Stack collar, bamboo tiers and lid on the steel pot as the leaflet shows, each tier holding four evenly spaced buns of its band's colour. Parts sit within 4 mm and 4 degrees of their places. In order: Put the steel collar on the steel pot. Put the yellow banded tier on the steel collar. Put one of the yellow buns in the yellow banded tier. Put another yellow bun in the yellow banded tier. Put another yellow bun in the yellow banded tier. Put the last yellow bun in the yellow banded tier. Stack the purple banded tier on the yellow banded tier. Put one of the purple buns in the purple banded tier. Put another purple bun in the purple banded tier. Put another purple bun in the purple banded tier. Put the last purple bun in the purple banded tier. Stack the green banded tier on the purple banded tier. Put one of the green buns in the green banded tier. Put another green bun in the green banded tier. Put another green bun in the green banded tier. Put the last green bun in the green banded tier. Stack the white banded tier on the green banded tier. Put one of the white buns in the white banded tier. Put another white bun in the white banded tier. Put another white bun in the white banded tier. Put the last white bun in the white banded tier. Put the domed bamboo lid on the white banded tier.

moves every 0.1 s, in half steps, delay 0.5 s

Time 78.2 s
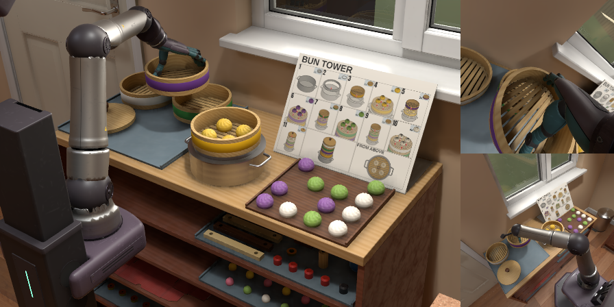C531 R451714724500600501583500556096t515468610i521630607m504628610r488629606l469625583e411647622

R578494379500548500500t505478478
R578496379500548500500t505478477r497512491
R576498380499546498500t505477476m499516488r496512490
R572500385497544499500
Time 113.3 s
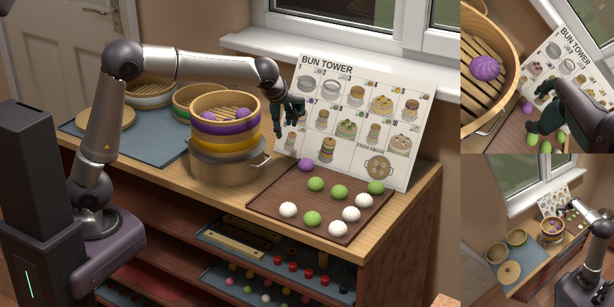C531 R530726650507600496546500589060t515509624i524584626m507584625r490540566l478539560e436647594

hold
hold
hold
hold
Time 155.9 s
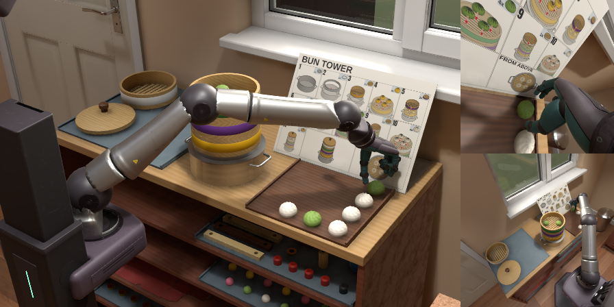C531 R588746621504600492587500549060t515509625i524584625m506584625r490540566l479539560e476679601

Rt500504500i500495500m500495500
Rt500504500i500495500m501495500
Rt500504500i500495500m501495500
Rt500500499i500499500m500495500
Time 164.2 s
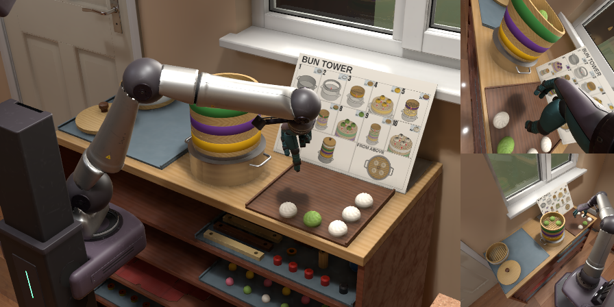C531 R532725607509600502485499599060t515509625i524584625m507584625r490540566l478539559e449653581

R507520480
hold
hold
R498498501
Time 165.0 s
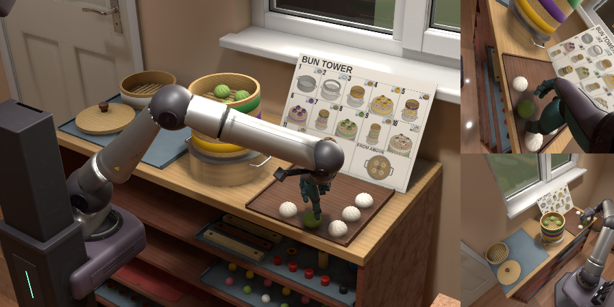C531 R542746589509600501484500599060t515509625i524584625m507584625r490540566l478539559e463665572

R497552502t500504500i500495500m500495500
R496532500t500504500i500495500m500495500
R496516500t500504500i500495500m500495500
R497504499t500504500i500495500m500495500
Rt500504500i500495500m500495500
Rt500501500i499499500m500499500
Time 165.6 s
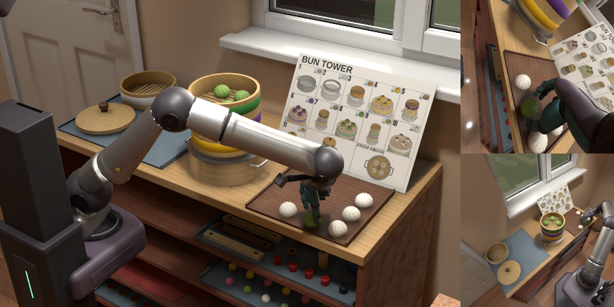C531 R542751589509600501484500599051t515513625i524579625m507580625r490540566l478539559e465667572

Rt500506499i499498499m500498499r500500498l500500499
Rr500500497l501500497
Rt500507499i500497500m499496499
R498490501r500500497
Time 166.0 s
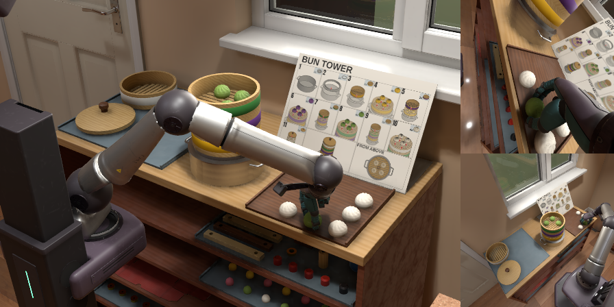C531 R542756589509600501484500599041t515517625i524573626m507574626r490540566l478539559e466668571

R498474501i500496500r500500497l500500498
R491452508l500500498
R476430523
R458414540r500501498l500501498
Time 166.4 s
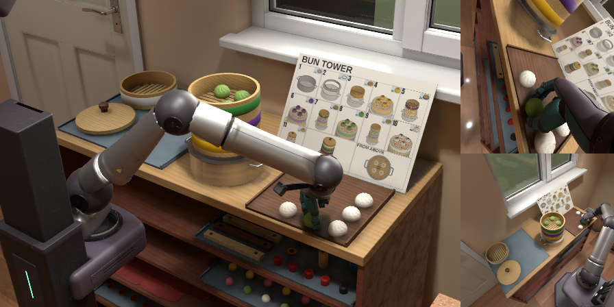C531 R542756589509600501484500599040t515518624i524573625m507573625r490540564l479539558e466668571

R445400553
R435394560
R431390565
R431392568
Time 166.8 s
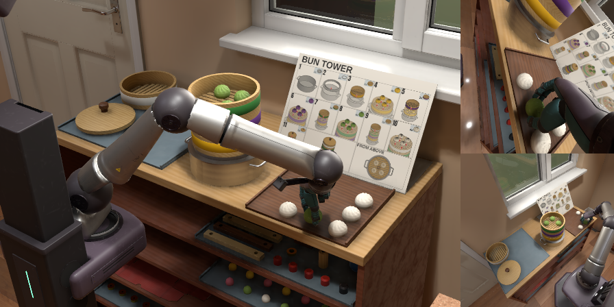C531 R541751590509600501484500599038t515519624i524571626m506572625r490540561l479539555e465667572

R431392568t500507499r499501499
R429394569
R430394570
R426398572
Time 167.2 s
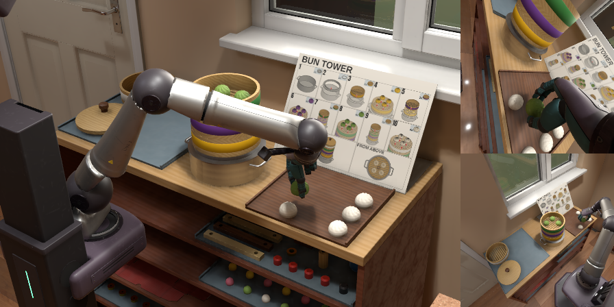C531 R533735599509600501484500599037t515519624i524571626m506572625r490541559l479540553e454657576

R426400572
R424404576
R422410582
R419424588
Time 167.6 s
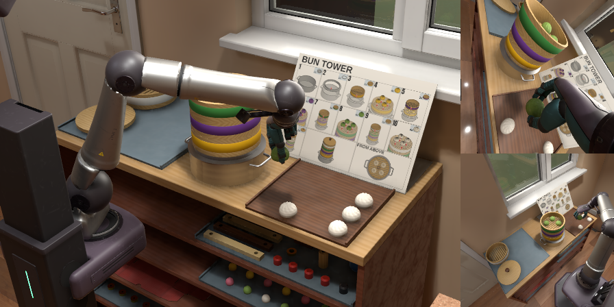C531 R521717610509600501484501599037t515520624i524571626m506572625r490542559l478540553e440649582

R415442593
R413464597
R411482602t500505499i499496499m501496499
R413496601
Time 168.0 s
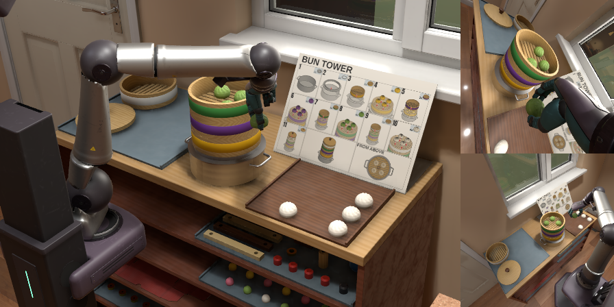C531 R509700623509600501484501599036t515520624i524571626m506572625r490542559l478540553e427644586

R416506599
R425512587
R435514575
R450512554
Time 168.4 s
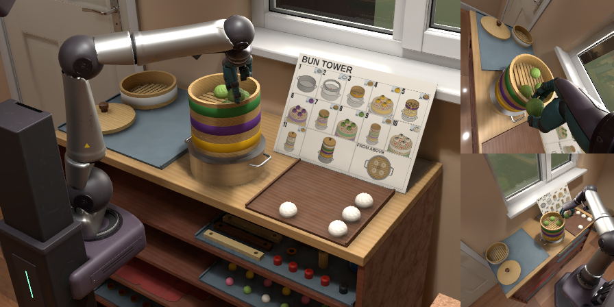C531 R494691639509600501484501599036t515520624i524571626m506572625r490542559l478540553e415641589

R471508530
hold
R498500501
hold
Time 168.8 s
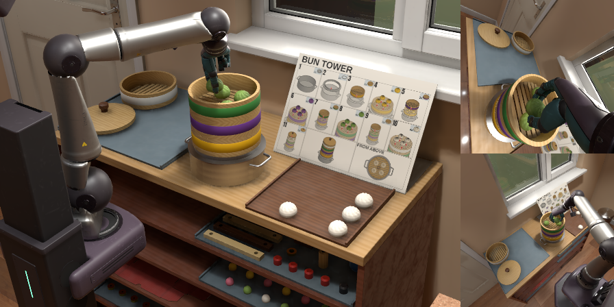C531 R482691654509600501484501599036t515520624i523570625m507571625r490542559l478540553e406641589

hold
hold
hold
hold
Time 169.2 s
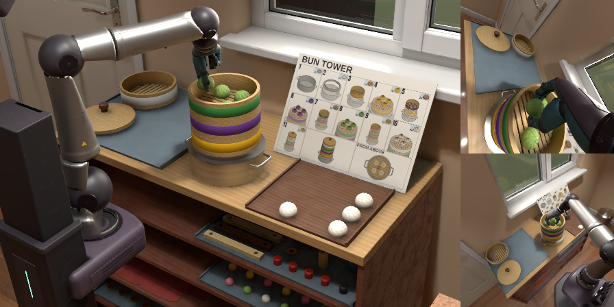C531 R476693661509600501484501599035t515520624i523570625m507571625r490542559l478540553e404641589

R502500499
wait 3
R496524498
R493548500
R493564500
R496564500
R499550498
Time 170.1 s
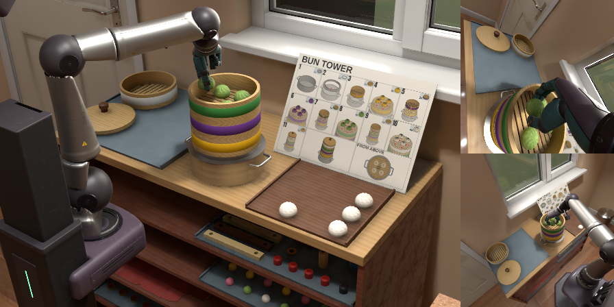C531 R476693661509600501484500599035t515520624i523570625m507571625r490542559l478540553e404641589

R501536497
hold
hold
hold
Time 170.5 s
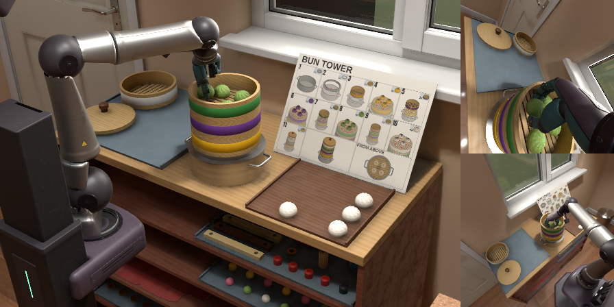C531 R475701662509600501484500599035t515520624i523570625m507571625r490542559l478540553e404641589

R499500498
hold
hold
R500498500t501503500i500499500m500499500
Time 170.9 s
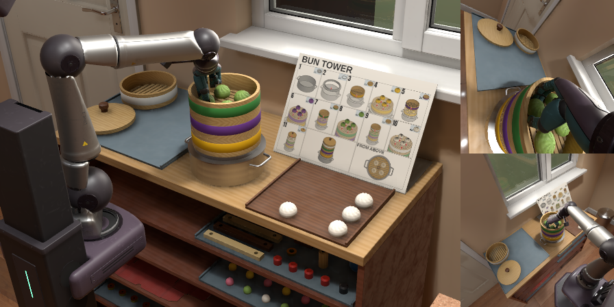C531 R475707662509600501484500599035t515520624i523570625m507571625r490542559l478540553e405641589

R500496500t499500500i500499500m500499500
R500494500t500498500i500502500m500502500
R499488498t500496500i500504500m500504500
R499476498t500490500i500513500m500513500r500500502l500500502
R499460498i500512500r500500503l500500503
R500440507t500494500i500509500r500500504l500500503
R498426520501500502500
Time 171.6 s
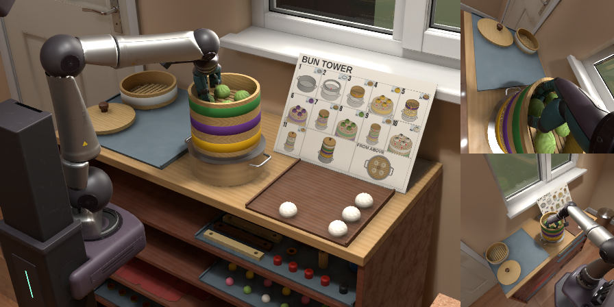C531 R475707662509600501484500599036t515520624i524570625m507571625r490542559l478540553e405641589

R487428542r500500502l500500502
R474444563499502503500r500500502
R459470588499502503500
R446494607l501500501
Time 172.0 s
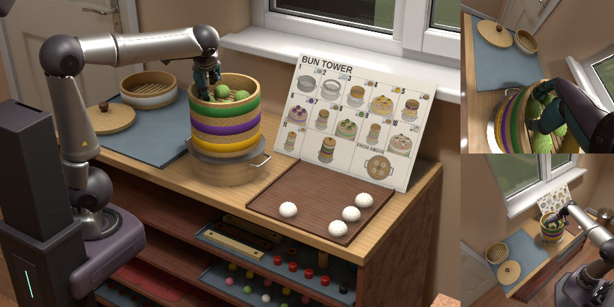C531 R475703662509600501484500599055t515511624i524581625m507582625r490542560l478540555e404641589

R440516616501500502500r500499501
R437530619501500502500l501499501
R436540618502500503500r500499501
R436548618r500499501e565510536
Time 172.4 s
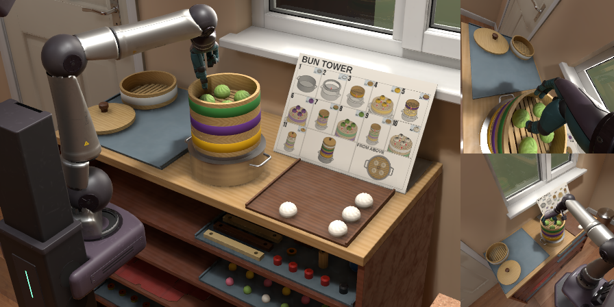C531 R473692668508600501484500599060t515509624i524584625m507584625r490542564l478540558e406641589

R437552615
R439554614501500502500
R439556614
R439560614501500502500
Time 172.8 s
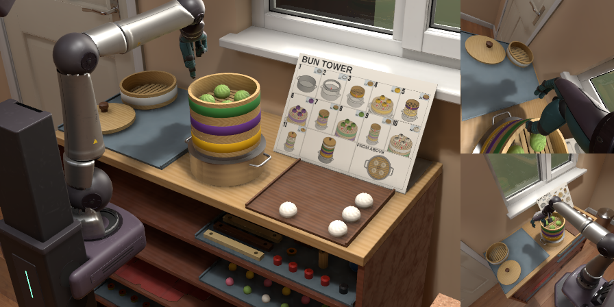C531 R464693687507600500485501599060t515509624i524584625m507584625r490541565l479540559e412641592

R439560614501500502500
R438560612
R438560612501500502500
R439560611501500502500
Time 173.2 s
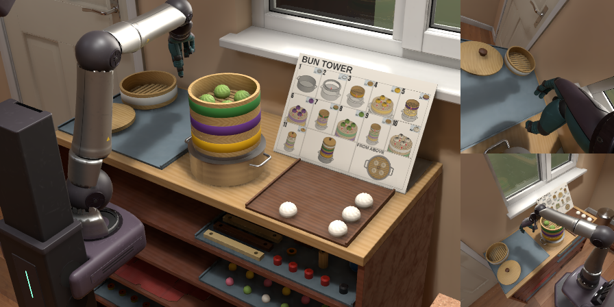C531 R454702707505600500485500599060t515509624i524584625m507584625r490540566l479539559e423643599

R439560611502500503500
R439560611
R441560610
R441560610501500502500
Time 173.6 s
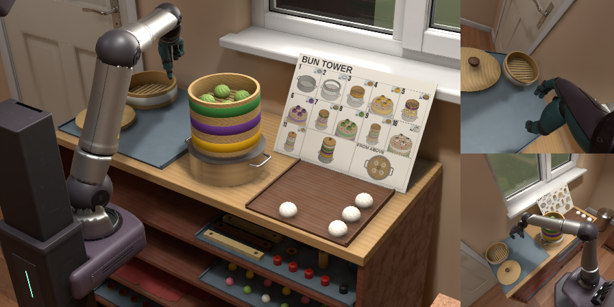C531 R443712727504600500485501599060t515509624i524584625m507584625r490540566l479539559e431649614

R441558610
R442558607501500502500
R448550594
R460542574501500502500
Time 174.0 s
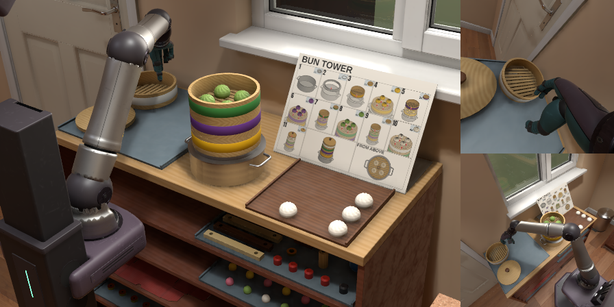C531 R434721744502600500485501599060t515509624i524584625m507584625r490540566l479539559e432657632

R475524544
R489510520
hold
hold
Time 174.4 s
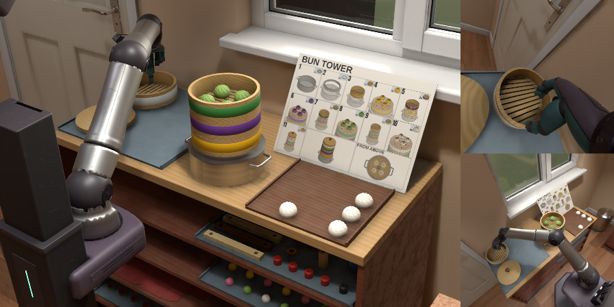C531 R424731763501600500484501599060t515509624i524584625m507584625r490540566l479539559e429671651

hold
hold
Rt500495501i500508499m499503500r500500501
Rt499480499i499523495m499516498r500500512l500499507
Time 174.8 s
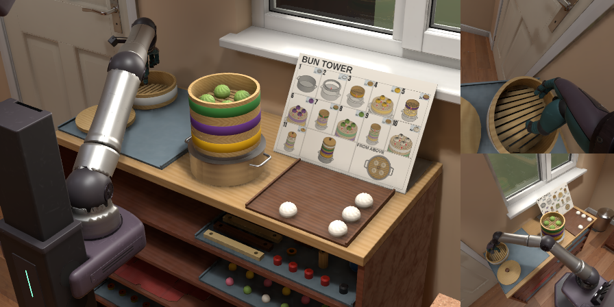C531 R417739776500600499484501599060t515509624i524584625m507584625r490540566l479539559e424681660

Rt499467492i498536488m499528493r497523541l499506529
Rt500465486i498534485m498536487r495565546l494540545
Rt499474484i498521488m498531485r495589523l489577524
Rt501486488i499512492r500569498l491578495
Rl495545482
Rt501498497i500503498r502509494l500517485
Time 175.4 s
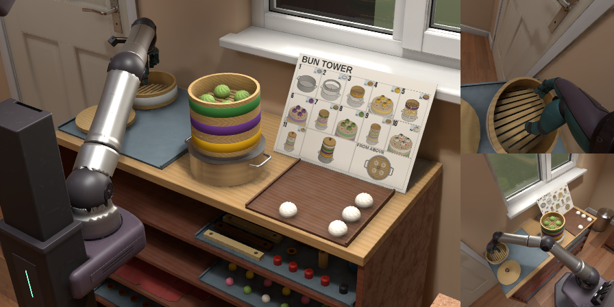C531 R417738776500600500484500599074t514502625i523593624m506589625r490539569l479539561e424682660

R501500497t501503503i500494505m500495504r501496504l503500500
R501512497t500504504r501495504
R500528496t500504504m500495504r500495504
R500548496501498502500t500503503i500499501m500501500
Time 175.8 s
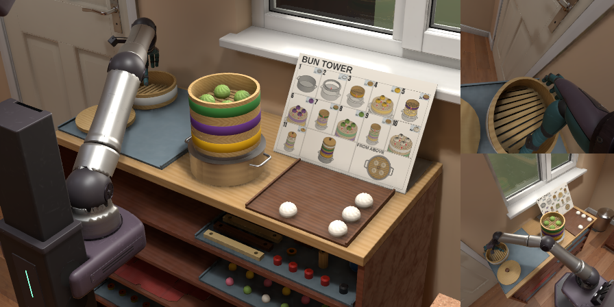C531 R417738776500600500484500599096t514466609i521627609m504628610r485622610l469608599e424682660

R501558497t500502501i500498501m500499500
R501556497t500500501i500499500m500499501
R499544498t500500499i500498501m500499501
R499524498t500502501i500498501m500499500
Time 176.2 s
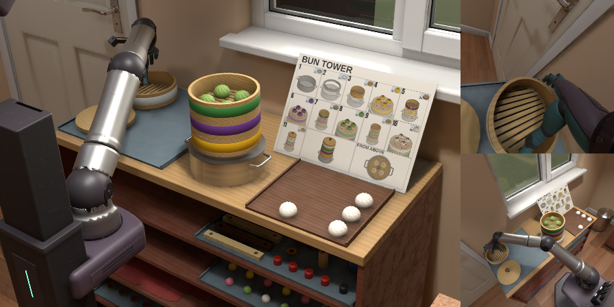C531 R417739776500600500484500599096t515466609i521625611m504626612r487626609l471621588e424682660

Rt500500501i500501500m500499501
R501500497t500501501i500501500
Rt500502501i500499500
Rt500500499i500500499
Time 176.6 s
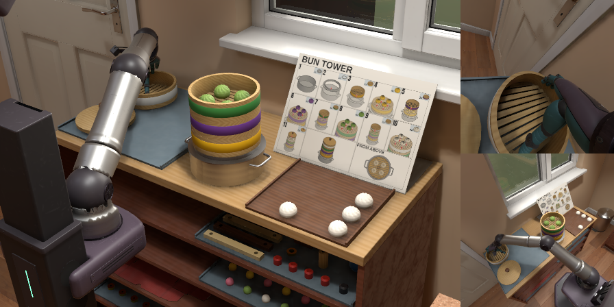C531 R417748776500600500484500599096t515469611i521623613m504625613r487624610l471620589e426683661

Ri500501499
Rt500498499
Ri500501500
hold
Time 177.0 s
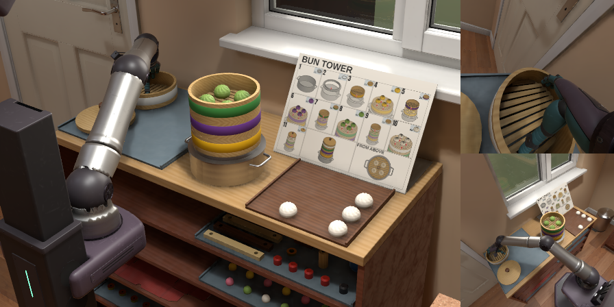C531 R417751776500600500484500599096t515470613i521623613m504624614r487624610l471620590e426684662

Rt500500501
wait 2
R501496497t500494493i500506494m500507494r500507495l498505494
R501494497t500494493
hold
Rm500505496r500503497
Rt501494495i500501500m500505496
Rt501493494m500506496r500503497
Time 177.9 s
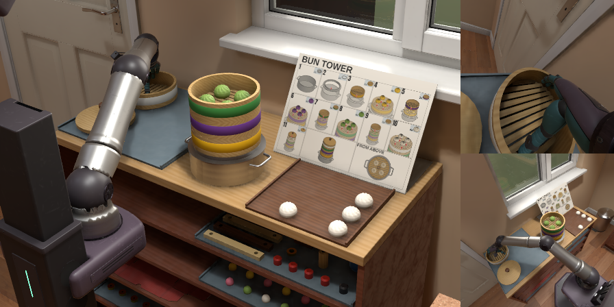C531 R417751776499600500484500599096t515470613i521623612m504624614r487624610l471620589e426684662

hold
Rt501491493m499507496r500503497
R500490496t501491492m499508496
R500484496t501490492r500504497
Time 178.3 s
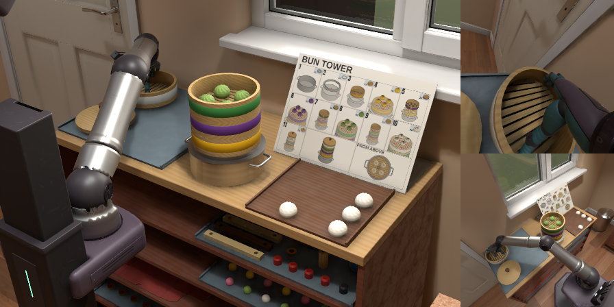C531 R417751776499600500484500599096t515468610i521629607m504627610r487629606l469625584e426684661

R500470496t502489491m499509495
R501456495502502499500t502488490
R515434478502510499500t502487489m499509494r500504497
R531418457500518500500t502486488r499505497
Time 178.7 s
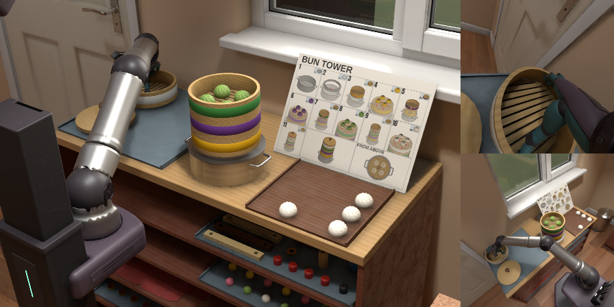C531 R417751776499600500484500599096t514468609i521630607m505627610r488629605l469625584e426684661

R548408431500526500500t502485487m498510494
R557406414500532500500t502485486m498510493
R561408405500536500500t503484486m498511493
R561408402500540500500t503483485r499506497
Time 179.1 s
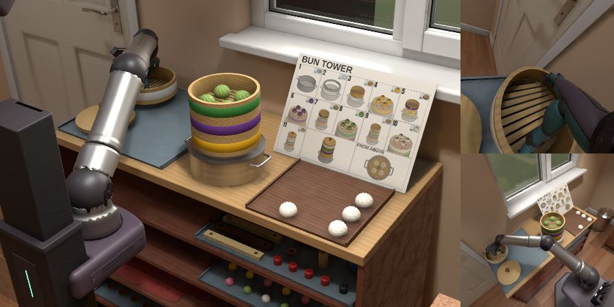C531 R417746775500600501484499599096t514468610i521630607m505628610r488630605l469625584e426683661

R560410401500542500500t503483484m499512492
R562410400500544500500t503482483r499506496
R562412400498544501500t504481482m499513491r499507495
R564412399497546499500t504481481
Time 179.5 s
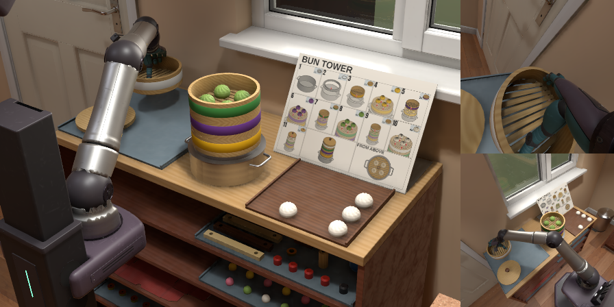C531 R423733767500600501497499600096t514468610i521630607m504628610r488629605l469625584e426669650

R564412399497546499500m499514491r499507494
R564412399499546498500t504480479m499514490r499508494
R564412399500546500500m499515490r499508493
R565414400500546500500t503479479
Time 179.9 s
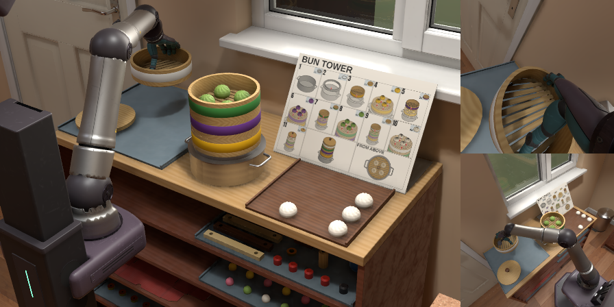C531 R435717748500600501524499597096t514468609i521630607m504628610r488629606l469625584e422655634

R564416399498546501500t504479479m498516489r499509493
R566420398497546499500t505479479
R570428393497546499500m498517488r498510493
R571440387499546498500t505478478
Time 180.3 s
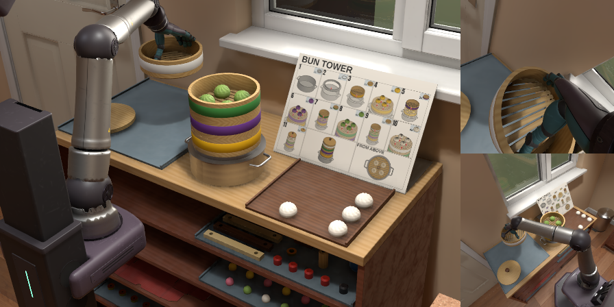C531 R446702731500600501550499587096t515468609i521630607m504628610r488629606l469625584e416647620

R575458383500546500500m498517487r498510492
R576476380500544500500t506477477m498518487
R578490379498544501500t506477476r498511492
R577500377498542501500m498518487
